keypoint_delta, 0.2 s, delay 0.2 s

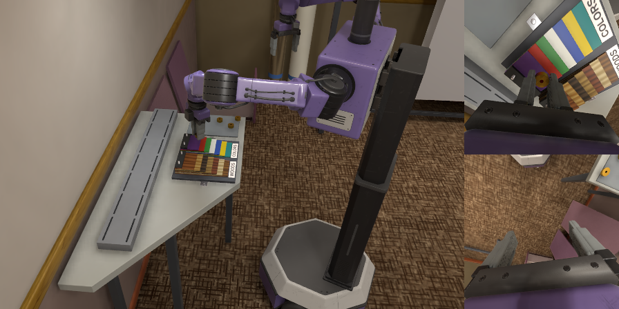R 233 678 1554, 0 100 0, -91 -1 -42, 94. L -107 852 1181, -1 100 1, 57 1 -82, 24. Base. Camera 935, 1 63 78, 100 -2 0

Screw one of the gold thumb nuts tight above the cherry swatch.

R500500500 L445497389513500524494501474 B500500500
